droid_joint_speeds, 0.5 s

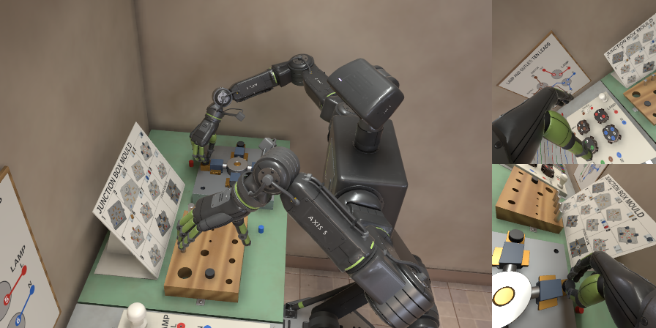R joints 98 67 -113 91 -60 46 133, 492 -316 98, 0 0 -100, 56 83 0, 14, tips 14 33 124, 23 60 125, 6 63 125, -10 41 63, -21 39 57. L joints 13 114 30 102 112 -88 24, 352 390 471, 0 0 -100, -100 0 0, 96, tips 15 12 123, 21 -106 124, 4 -106 125, -13 -107 122, -28 -104 102. Torso joints 421. Base. Camera 255 1013 1173, 5 -77 -63, -100 -9 3

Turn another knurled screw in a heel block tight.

[-0.01, 0.00, 0.00, -0.01, 0.00, 0.01, -0.03, 0.72, 0.001, -0.015, 0.000, 0.001, 0.018, -0.001, 0.000, 0.014, 0.001, 0.000, 0.000, 0.002, 0.001, 0.000, 0.002, 0.00, 0.00, 0.00, 0.00, 0.00, 0.00, 0.00, 0.00, 0.000, 0.000, 0.000, 0.000, 0.000, 0.000, 0.000, 0.000, 0.000, 0.000, 0.000, 0.000, 0.000, 0.000, 0.000, 0.000, 0.000, 0.000, 0.000]
